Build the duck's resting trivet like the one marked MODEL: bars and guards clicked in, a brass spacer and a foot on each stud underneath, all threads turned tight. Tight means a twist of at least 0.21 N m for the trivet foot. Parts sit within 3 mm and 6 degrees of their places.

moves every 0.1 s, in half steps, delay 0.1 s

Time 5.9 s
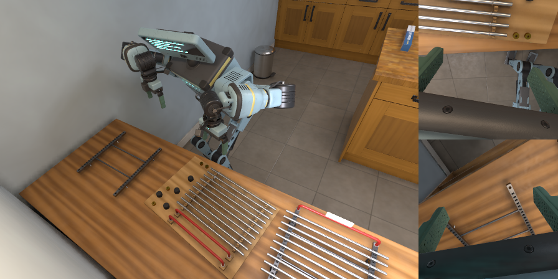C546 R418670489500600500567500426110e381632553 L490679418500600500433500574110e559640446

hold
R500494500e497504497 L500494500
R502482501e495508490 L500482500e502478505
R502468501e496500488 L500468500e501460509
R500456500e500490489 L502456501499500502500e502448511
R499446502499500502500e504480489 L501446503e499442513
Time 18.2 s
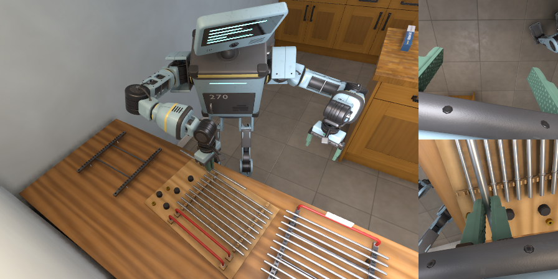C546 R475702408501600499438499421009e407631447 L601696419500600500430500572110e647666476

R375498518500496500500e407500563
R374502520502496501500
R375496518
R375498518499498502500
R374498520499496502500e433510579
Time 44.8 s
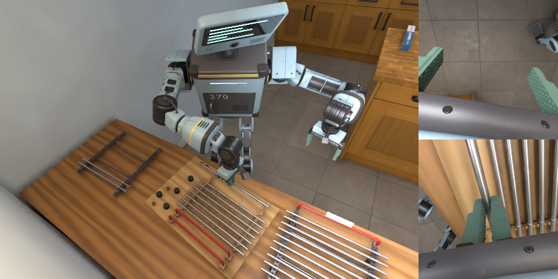C546 R502708393500600499436499423009e442642436 L601696419500600500430500572110e647666476

R388474534502496501500
R379492537502496501500
R376498538
R376500538500496500500
R378500539
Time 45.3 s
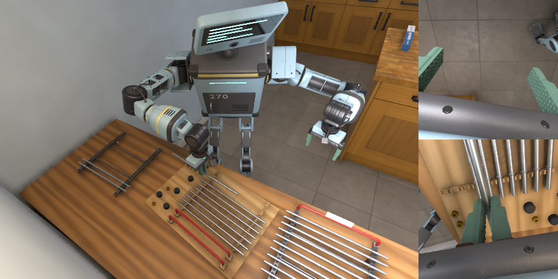C546 R467701404500600499439499421009e406634448 L601696419500600500430500572110e647666476

R378500539502496501500e403496570
R378498539502496501500
R378498539502496501500
R378500539
R378500539499498502500
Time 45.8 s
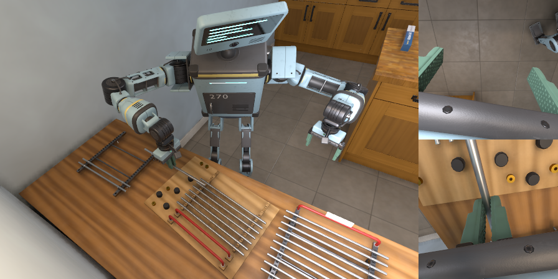C546 R437701413500600500441500419009e386634464 L601696419500600500430500572110e647666476

R379498537499496502500e439508592
R379498537
R378500539502498501500
R378502539502498501500
R378500539502498501500
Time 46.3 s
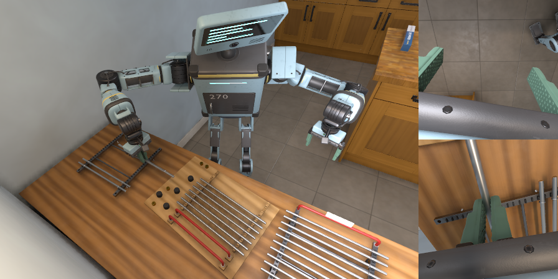C546 R400701425500600500444500417009e368640494 L601696419500600500430500572110e647666476

R378500539500498500500
R380500540500496500500
R380502540
R381500538499498502500
R381500536499498502500
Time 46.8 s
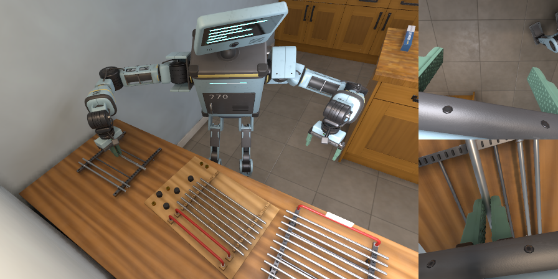C546 R367702436500600500446500416009e364646512 L601696419500600500430500572110e647666476

R388500534
R414500529502498501500
R443500519
R473500509
R493500502499500502500
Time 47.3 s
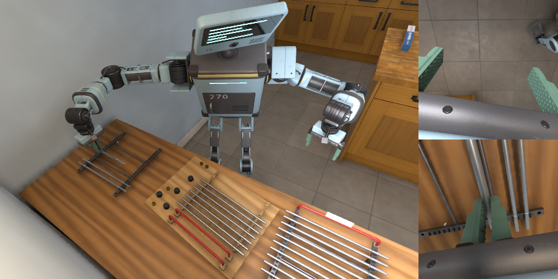C546 R347702442500600501447501415009e363647516 L601696419500600500430500572110e647666476

hold
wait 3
R501500498
hold
hold
hold
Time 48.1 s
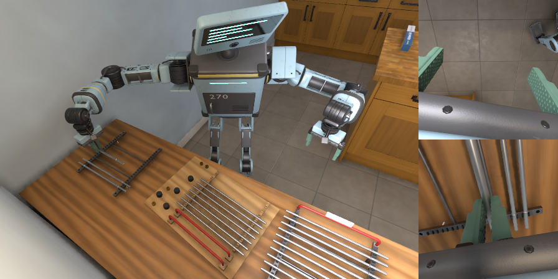C546 R347702442500600500447500415009e363647516 L601696419500600500430500572110e647666476

R505518493
R512540485
R518566477
R520586471
R516588476
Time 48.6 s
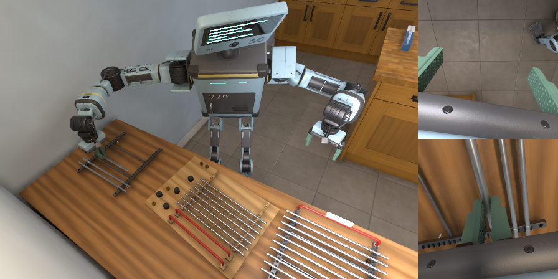C546 R350715437500600501447501415009e364648511 L601696419500600500430500572110e647666476

R509576486
R504556495
R501538498
R500528500
R500524500
